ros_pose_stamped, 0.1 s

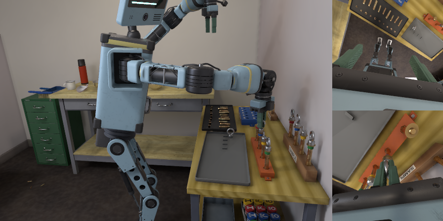R 565 -377 136, 0 0 -100, 85 53 0, 7. L 453 26 536, 1 0 -100, 0 -100 0, 110. Base. Camera 71 -1334 558, 8 95 -31, 99 -10 -6
right_pose: {position: {x: 0.5647, y: -0.3771, z: 0.1361}, orientation: {x: 0.483, y: 0.876, z: -0.001, w: 0.001}}
right_gripper: {position: 0.0068}
left_pose: {position: {x: 0.4534, y: 0.0265, z: 0.5361}, orientation: {x: -1.000, y: 0.000, z: -0.004, w: 0.001}}
left_gripper: {position: 0.1100}
base: {forward: 0.0000, left: 0.0000, turn_left: 0.000}

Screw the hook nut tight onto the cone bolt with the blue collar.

right_pose: {position: {x: 0.5639, y: -0.3778, z: 0.1362}, orientation: {x: 0.680, y: 0.733, z: -0.001, w: 0.001}}
right_gripper: {position: 0.0000}
left_pose: {position: {x: 0.4533, y: 0.0263, z: 0.5363}, orientation: {x: -1.000, y: 0.000, z: -0.004, w: 0.001}}
base: {forward: -0.0001, left: 0.0001, turn_left: 0.000}
